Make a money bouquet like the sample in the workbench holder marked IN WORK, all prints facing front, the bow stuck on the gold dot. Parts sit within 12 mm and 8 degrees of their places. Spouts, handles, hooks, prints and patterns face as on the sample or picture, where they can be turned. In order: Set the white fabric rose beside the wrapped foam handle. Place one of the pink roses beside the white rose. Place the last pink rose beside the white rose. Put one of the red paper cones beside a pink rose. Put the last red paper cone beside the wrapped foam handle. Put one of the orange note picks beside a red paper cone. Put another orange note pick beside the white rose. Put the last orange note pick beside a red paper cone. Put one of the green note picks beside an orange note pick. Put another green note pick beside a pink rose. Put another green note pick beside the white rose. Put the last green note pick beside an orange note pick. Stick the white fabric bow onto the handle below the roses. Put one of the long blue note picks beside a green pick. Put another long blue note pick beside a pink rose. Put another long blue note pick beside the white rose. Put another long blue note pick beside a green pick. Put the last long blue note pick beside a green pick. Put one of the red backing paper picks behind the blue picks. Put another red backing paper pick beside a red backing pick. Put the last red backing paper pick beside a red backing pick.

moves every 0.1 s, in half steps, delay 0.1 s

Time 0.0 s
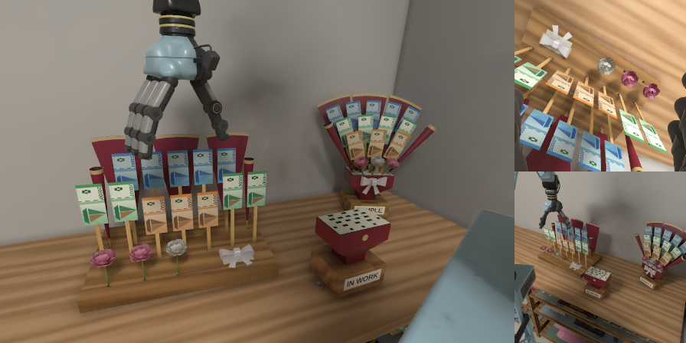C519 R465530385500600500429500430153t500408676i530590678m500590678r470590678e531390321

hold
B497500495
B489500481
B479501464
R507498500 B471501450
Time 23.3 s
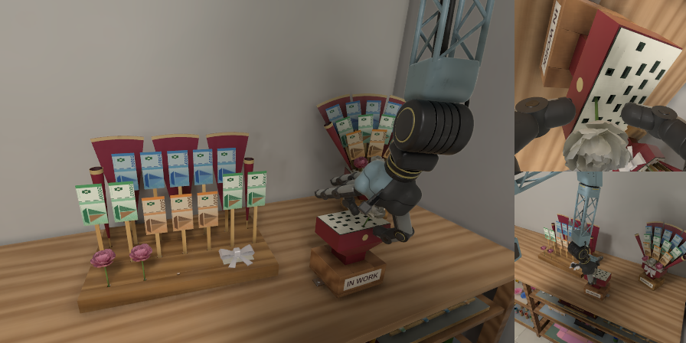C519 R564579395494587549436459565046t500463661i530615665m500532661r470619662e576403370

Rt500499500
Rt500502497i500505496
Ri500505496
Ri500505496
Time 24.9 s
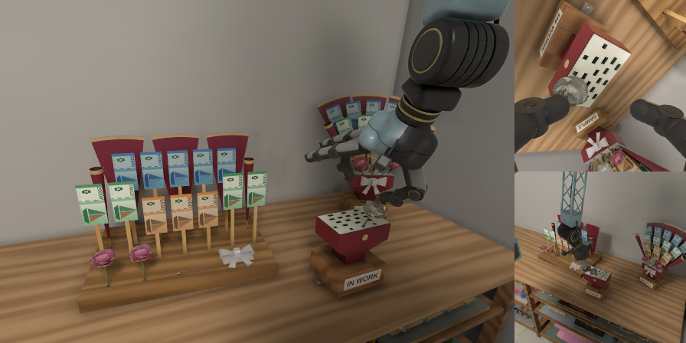C519 R555553385488587548421462549059t500458666i530625657m500540668r470624657e569377356

R424522498501466492500
R420524498501466492500
R419524497500464493500
R420522498500464493500
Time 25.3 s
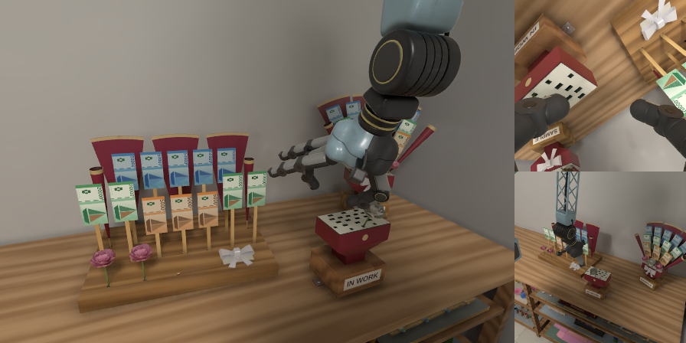C519 R538558384482588544409468525059t500458666i530625657m500540668r470624657e553381358

R422522497501466492500
R422522497501466492500e437520498
R420522495501466492500e443520496
R423522499501466492500
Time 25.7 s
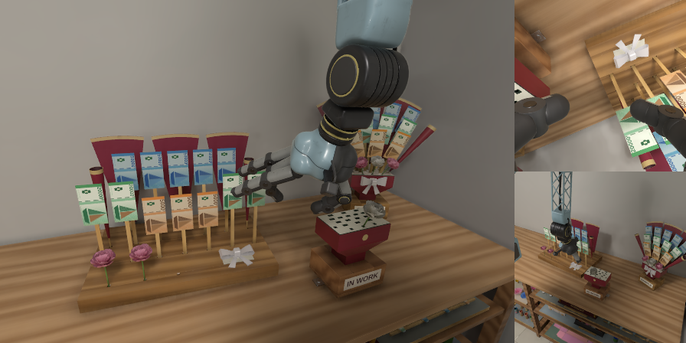C519 R520563383476589539403474500059t500458666i530625657m500540668r470624657e539386358

R423522499501466492500
R420522498501464492500
R420522498501466492500
R422522497500466493500
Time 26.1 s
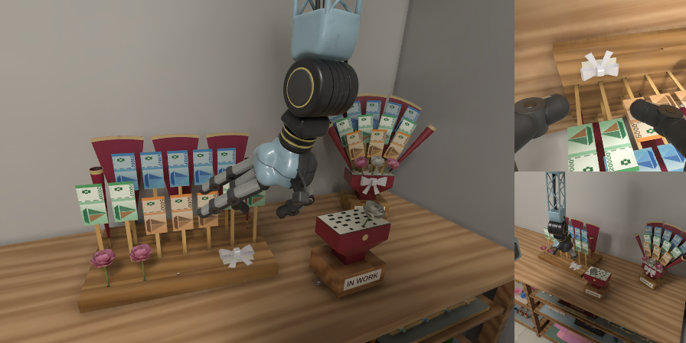C519 R502568382472590533405481474059t500458666i530625657m500540668r470624657e525390356

R422522497500466493500
R420522498501466492500
R420520498501464492500
R420522495501464492500
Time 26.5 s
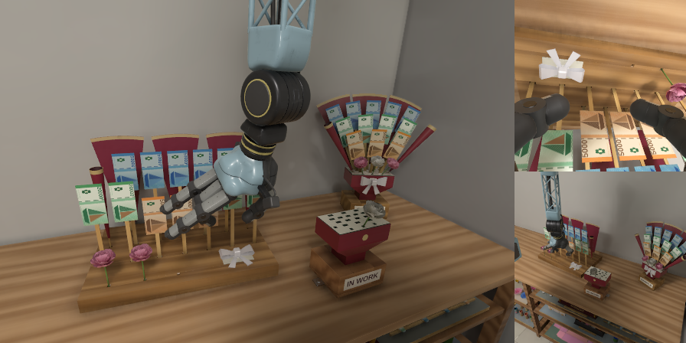C519 R485573382470592526415487450059t500458666i530625657m500540668r470624657e514395353

R422522497501466492500
R421522500501466492500
R420522498500466493500
R420522498501466494500
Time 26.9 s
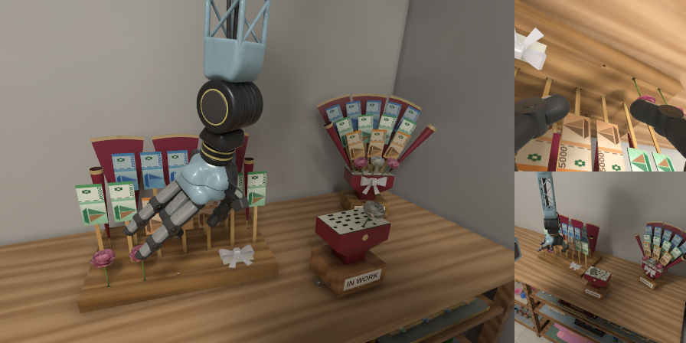C519 R467578381471594519431493428059t500458666i530625657m500540668r470624657e505400350

R423522499503466493500
R424524498501468492500
R432526497500472493500
R452528502500480497500
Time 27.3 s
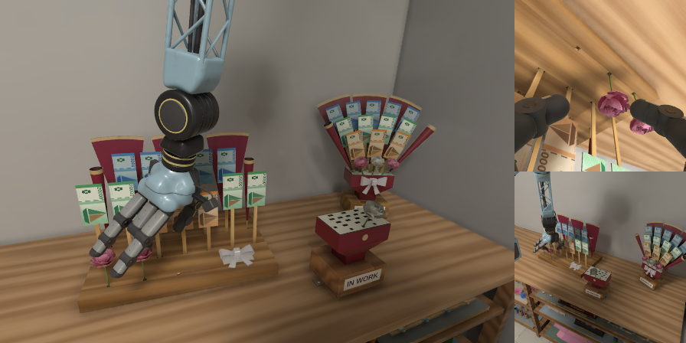C519 R450584380473595512451497413059t500458666i530625657m500540668r470624657e501408351

R472524503502486499500
R486514500
hold
hold
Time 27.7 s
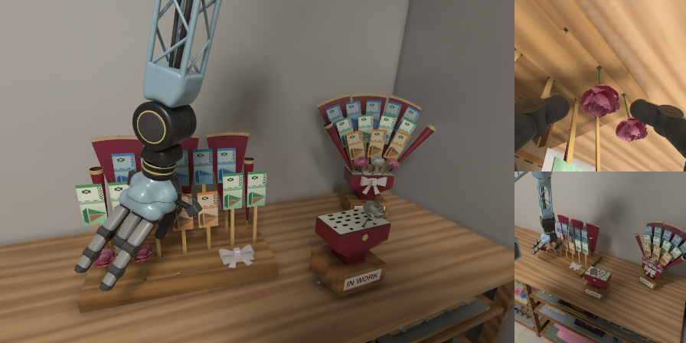C519 R442588381474596510461499408059t500458666i530625657m500540668r470624657e500415353

hold
hold
R496516501
R490534503499500498500
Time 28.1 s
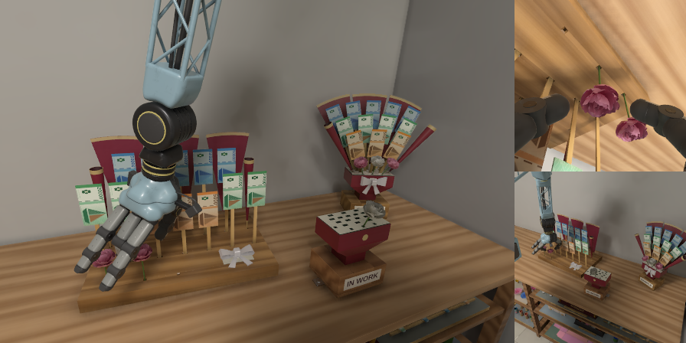C519 R442589381473596510461499408059t500458666i530625657m500540668r470624657e500415353

R488544504
R488542504
R487542502
R488542504t500502497m500498497
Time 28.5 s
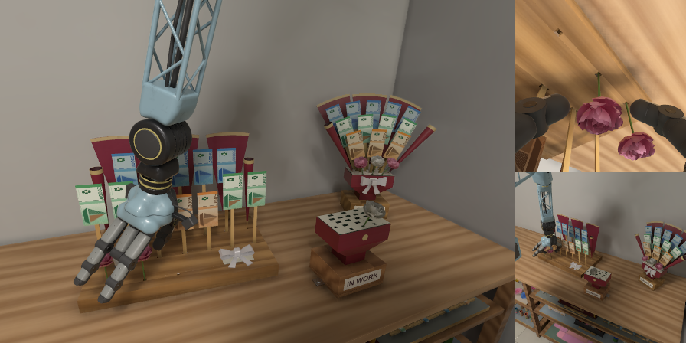C519 R440597381474596509461498408059t500458666i530625657m500540668r470624657e498424354

R490540503498500501500t500506492m500495493
R492532503m500495492
R497516502m500496495
Rm500496498
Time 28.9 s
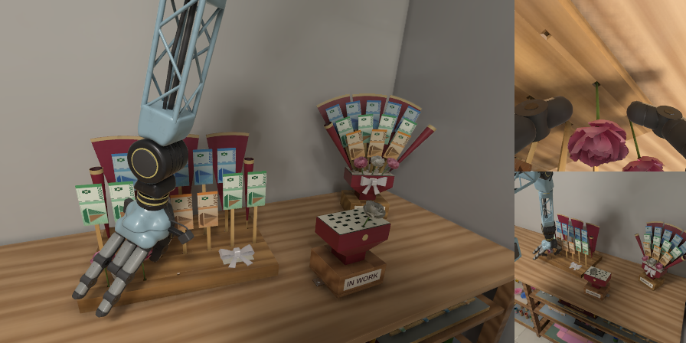C519 R437605382474596508461497408049t500463660i530625657m500535662r470624657e498433356

Rt500500499m500495500
Rt500501500m500495500
R501500502t500502501m500495500
Rt500503501m500495500
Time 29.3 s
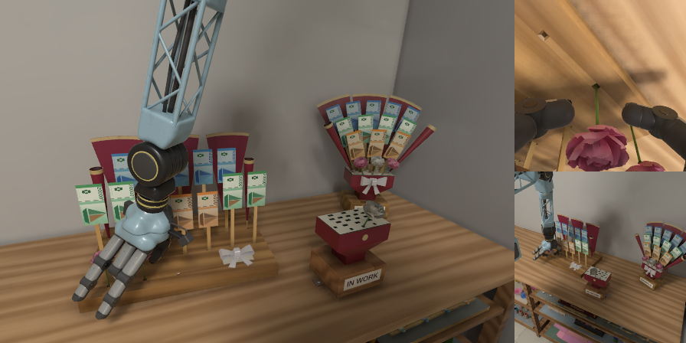C519 R437606382474596508461497408043t500464657i530625657m500530660r470624657e498434356

Rt500503501m500495500
Rt500504500m500495500
Rt500506500m500495500
Rm500495500
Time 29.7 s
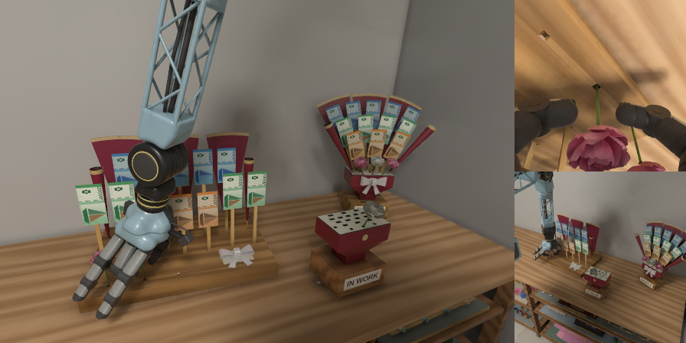C519 R437606382474596508461497408034t500467658i530625657m500524660r470624657e498434356

Rt500505500m500495500
Rt500504500m500495500
Rt500504500m500495500
Rt500505500m500495500
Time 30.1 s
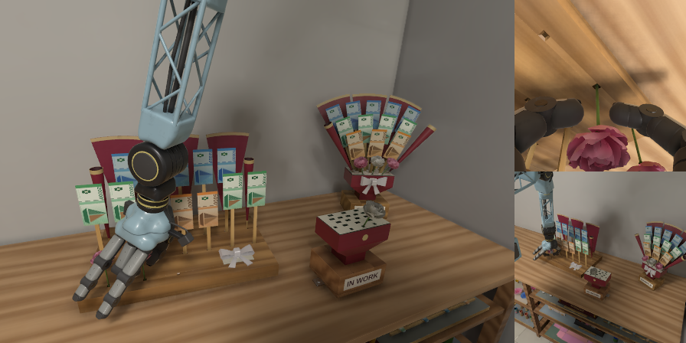C519 R437606382474596508461497408022t500473658i530625657m500518660r470624657e498434356

Rt500505499m500495500
Rt500505499m500495500
Rt500505500m500495500
Rt500505500m500495500
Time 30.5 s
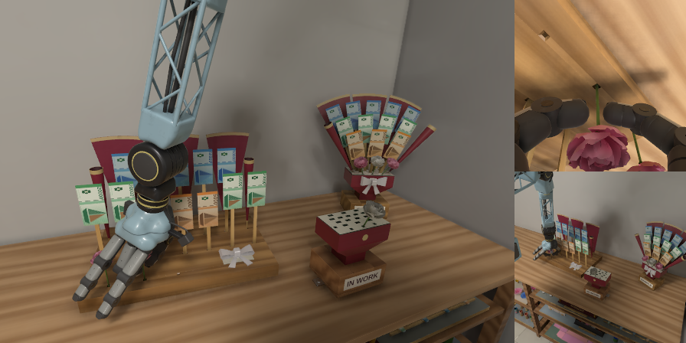C519 R437606382474596508461497408011t500478658i530625657m500512660r470624657e498434356

Rt500505500m500496500
Rt500505500
Rt500505500
Rt500501498m500497498
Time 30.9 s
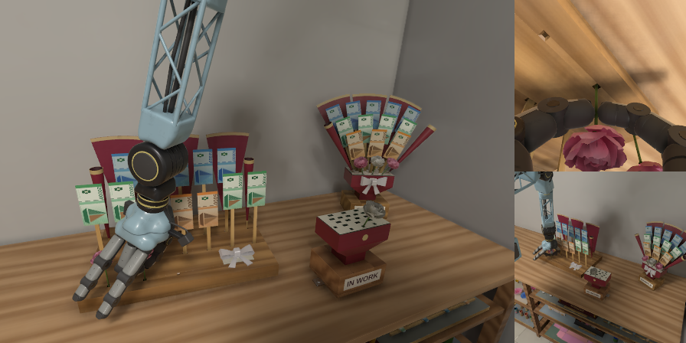C519 R437606382474596508461497408001t500483658i530625657m500508660r470624657e498434356

Rt500504496i500495504m500490494r500496504
Rt500508494i500493506m500485490r500493506
Rt500509495i500492506m500484490r500493506
Rt500510495i500492506r500492506
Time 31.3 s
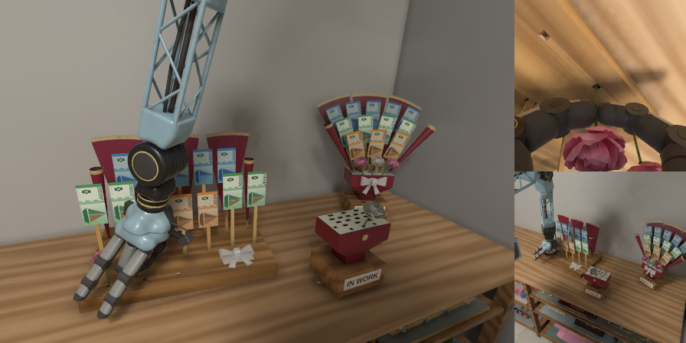C519 R437606382474596508461497408000t500485657i530621660m500505659r470621660e498434356

R500496500i500492506r500492506
R500476500i500492505r500492506
R500456500i500492505r500492505
R500446500i500492505r500494504
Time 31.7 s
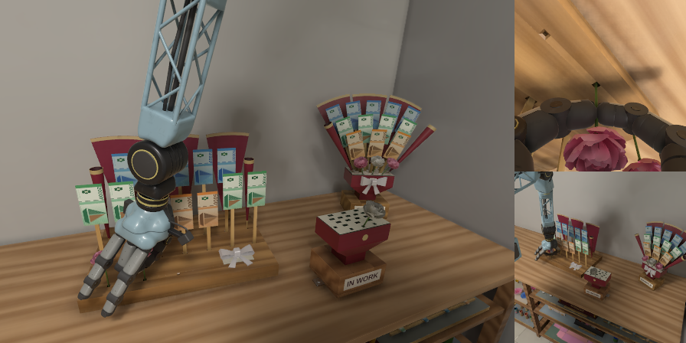C519 R437604382474596509461497408000t500485657i530611667m500505659r470612668e498432356

R500450500i500492505r500496503
R500470500i500492505r500495503
Ri500492504r500498501
R500500500r500501499
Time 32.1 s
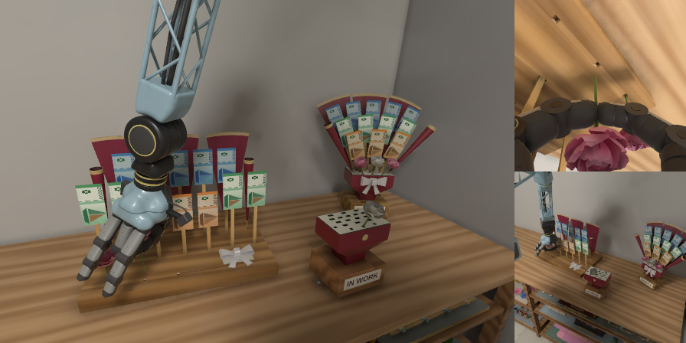C519 R437595382474596509461498408000t500485657i530602673m500505659r470606671e499423355

Rr500499500
R502496499
R507484490501504502500i500498501r500496502
R516470481502512503500r500496502
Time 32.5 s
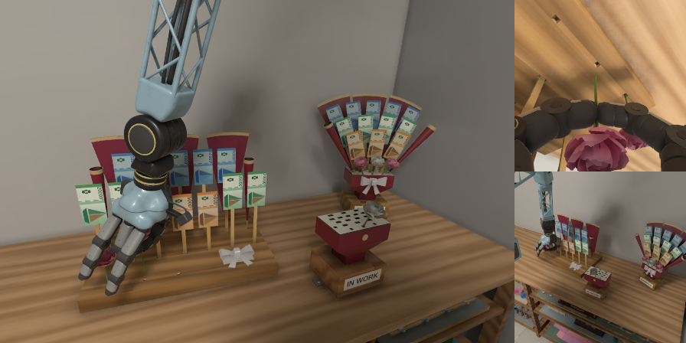C519 R437594382474596509461498408000t500485657i530596676m500505659r470603673e500423355

R530458476505522504500
R545456477506530505500
R553462482507534507500r500497501e453444438
R556468489507534507500e463458448
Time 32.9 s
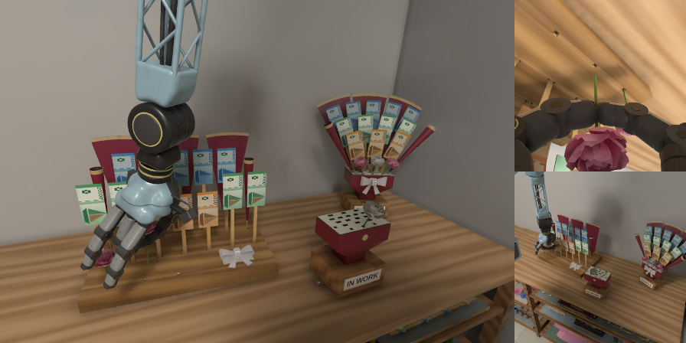C519 R443586377472595515448498415000t500485657i530595676m500505659r470599675e491410345

R557474494507534507500e466466453
R554476493507534507500r500498501e466478456
R555480495506534505500e469484461
R555480498506534505500
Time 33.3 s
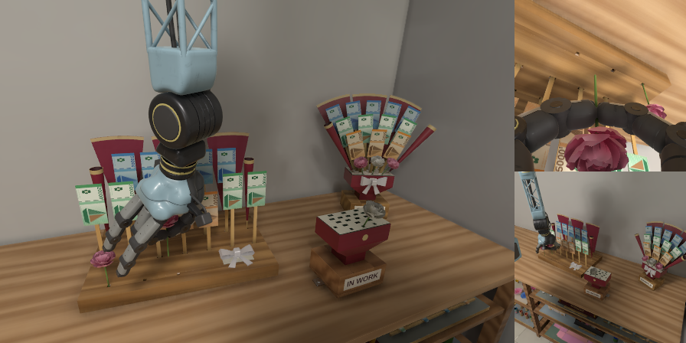C519 R456580376472592528427498431000t500485657i530594676m500505659r470596676e484403335

R558484498507534507500
R558486498507534507500
R555486498507534507500
R554486500507534507500
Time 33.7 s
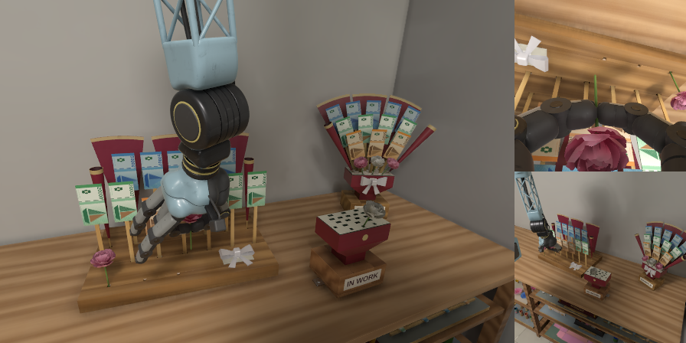C519 R468576376475589539412496452000t500485657i530594677m500505659r470595676e481400330

R554488500507534507500
R556488502507534507500
R557490504507534507500
R556490502507534507500
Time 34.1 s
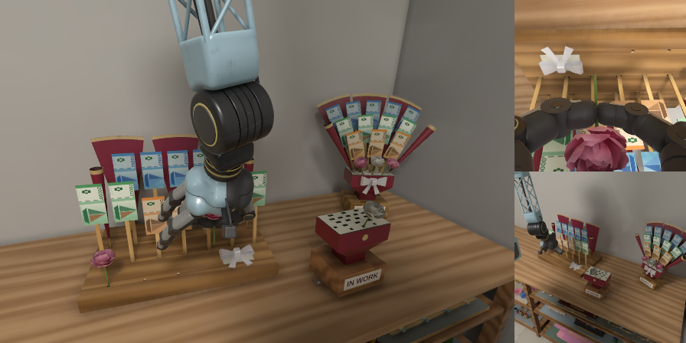C519 R481573376482585549403493476000t500485657i530594677m500505659r470595676e479400328

R556490502507534507500
R556490502505534507500e509500509
R557492504505534507500e511500512
R558492505507534507500e507504510
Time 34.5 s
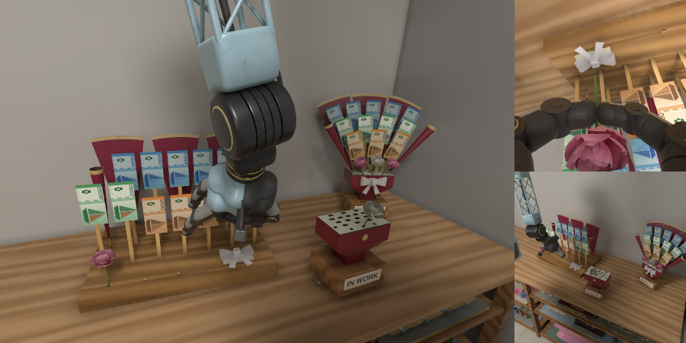C519 R492571377489582556401488498000t500485657i530594677m500505659r470595676e480400329

R555490505507534507500
R554492503507534507500
R556492506507534507500
R558492505507534507500
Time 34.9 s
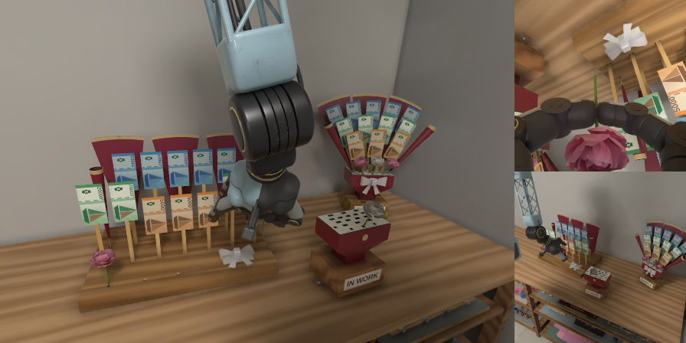C519 R504569378500579561405482523000t500485657i530594677m500505659r470595676e482401332

R556492506507534507500
R555492505506534505500
R555492505505536507500
R556494506506534508500
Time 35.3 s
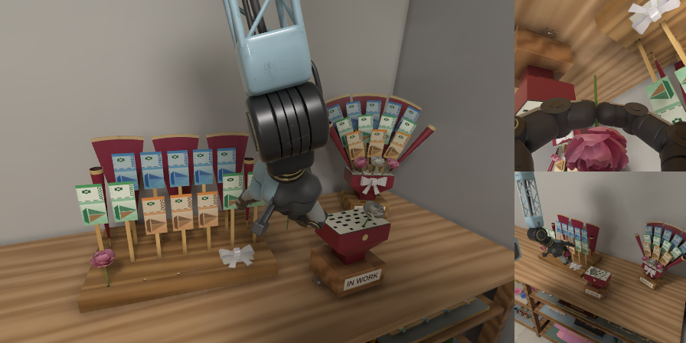C519 R518567380513576564417474548000t500485657i530594677m500505659r470595676e485401335

R557494508507534507500
R555494508507534507500
R553494506507534507500e525498521
R555496508505534507500
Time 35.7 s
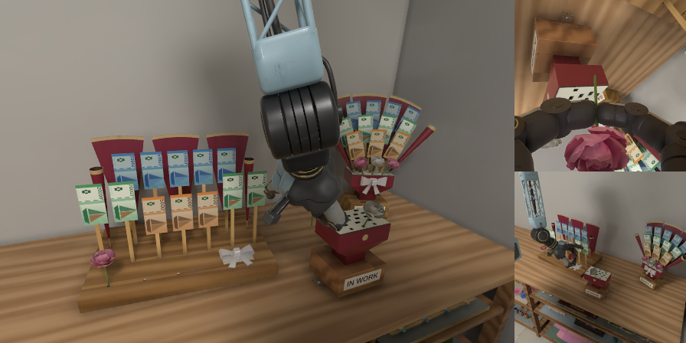C519 R531565381525574562434466567000t500485657i530594677m500505659r470595676e489401339

R557498511505534507500
R554498510507534507500
R549502509507532507500
R544504510505528507500
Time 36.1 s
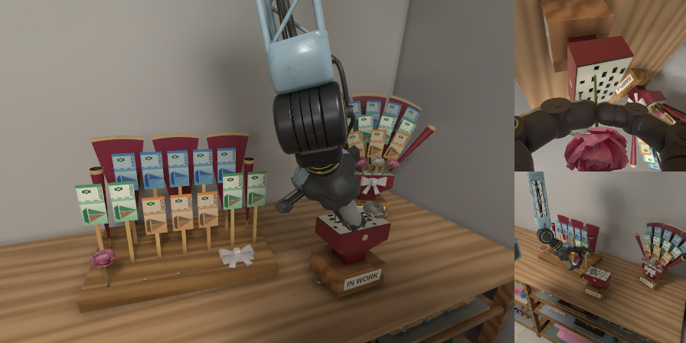C519 R543565383536573558455459580000t500485657i530594677m500505659r470595676e496401344

R534508513502520503500
R523510511501514502500
hold
R503502500
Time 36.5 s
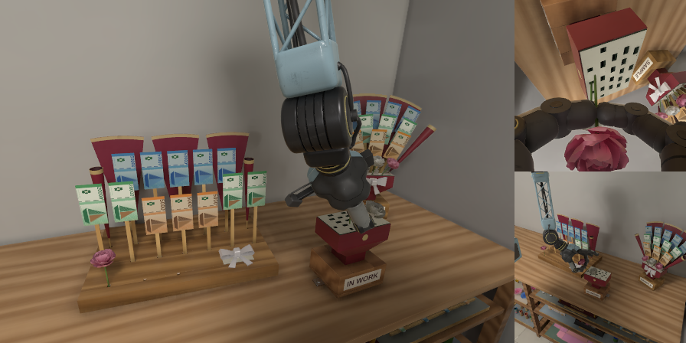C519 R551566385543573553470456585000t500485657i530594677m500505659r470595676e499402347

hold
hold
hold
R501504502
R503508500
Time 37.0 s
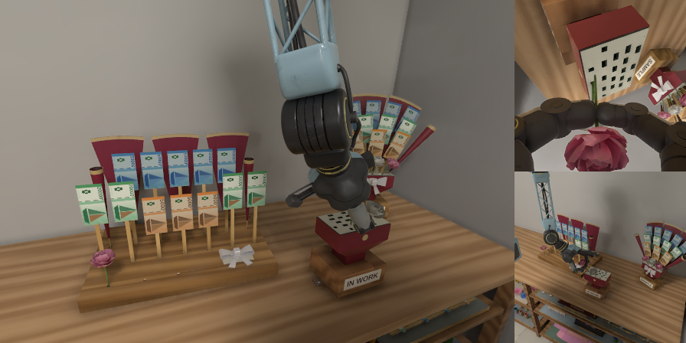C519 R551567385543573553471456585000t500485657i530594677m500505659r470595676e499402348

R503510500
R502510503
R502508503501500502500
R502508503
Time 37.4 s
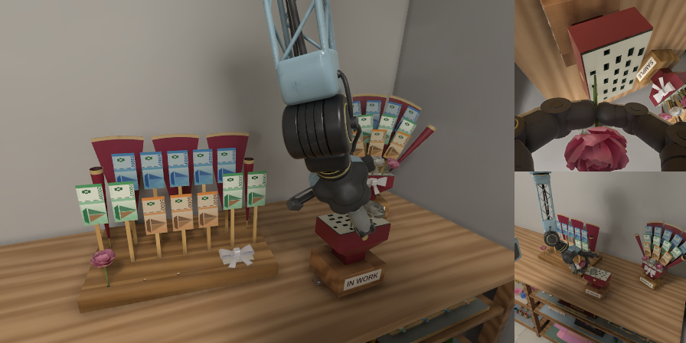C519 R552569386543573553471456585000t500485657i530594677m500505659r470595676e499405349

R505510504
R505510504
R503510505501500502500
R505512507502498503500
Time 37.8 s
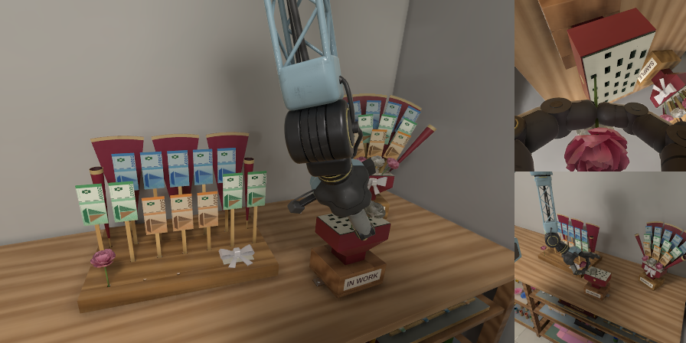C519 R553570386543573553471455585000t500486657i530594677m500505659r470595676e500406350

R506512508
R506512508
R503512508501500502500
R503512508
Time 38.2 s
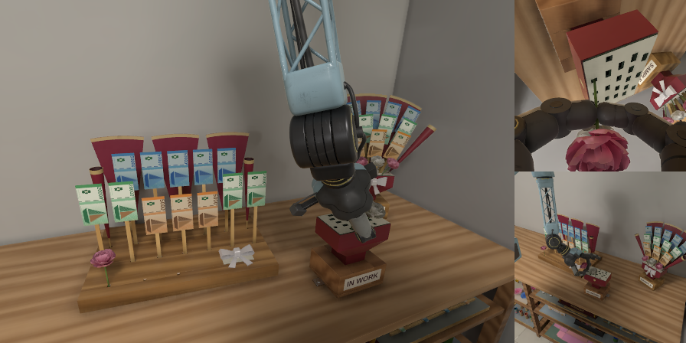C519 R553572387542573554471454584000t500485657i530594677m500505659r470595676e502408352

R503512508
R503512508
R503512508
R506512508
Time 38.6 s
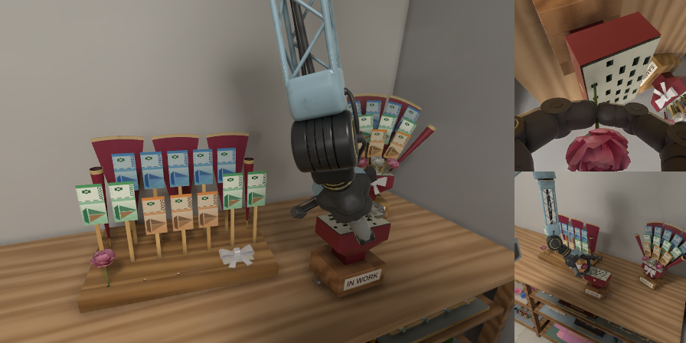C519 R554574388541573554471454584000t500485657i530594677m500505659r470595676e503410353

R506512508
R503512508
R503512508
R503512508
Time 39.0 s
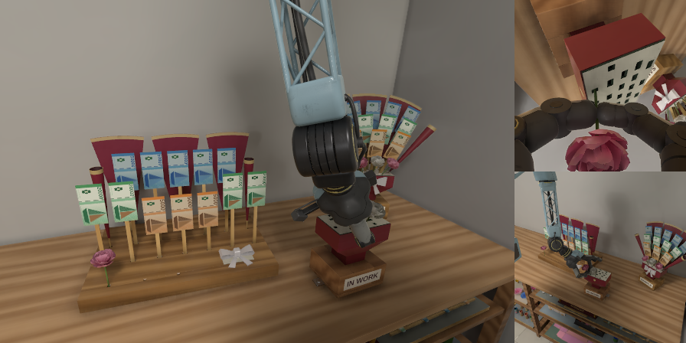C519 R554576389541573554471454584000t500485657i530594677m500505659r470595676e503412354

R503512508
R503512508
R503512508
R504512509
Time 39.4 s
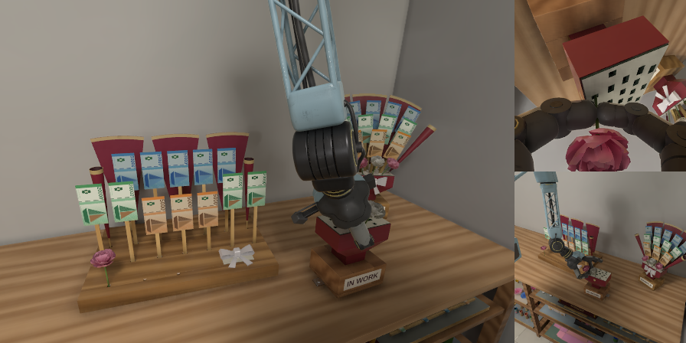C519 R555578391541573554471454584000t500485657i530594677m500505659r470595676e503414355

R504510509
hold
hold
R501502504t500506498m500488494
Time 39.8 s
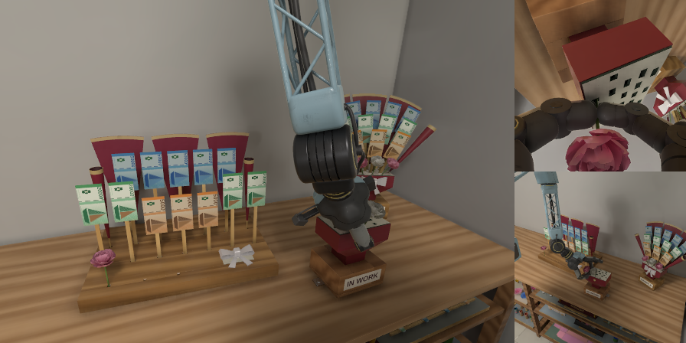C519 R555580391541573554471454584000t500486656i530594677m500506659r470595676e504415355

R500500503500500500500t500502499m500496498
R498500501t500500499m500500501
Rt500499500m500501500
R501500502
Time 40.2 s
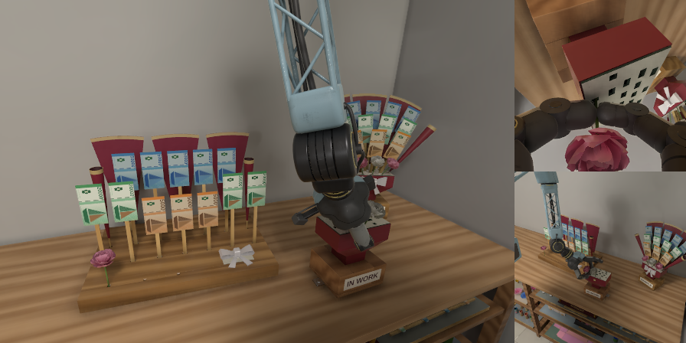C519 R555579391541574554471454584000t500484657i530594677m500507660r470595676e503415355

Rt500499499m500501499
Rt500497500m500503500
Rt500492501i500511494m500510500r500511494
Rt500487501i500517491m500515501r500517491
Rt500484502i500517490m500515501r500520488
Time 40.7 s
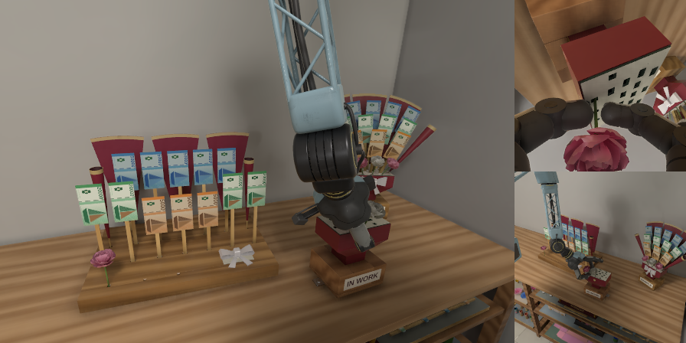C519 R555579391541573554471454584010t500480657i530600674m500513659r470600674e504415355

Rt500481501i500516489m500513501r500516489
Rt500486503i500514489m500511501r500512490
Rt500490507i500511492m500511502r500509493
Rt500496508m500510504
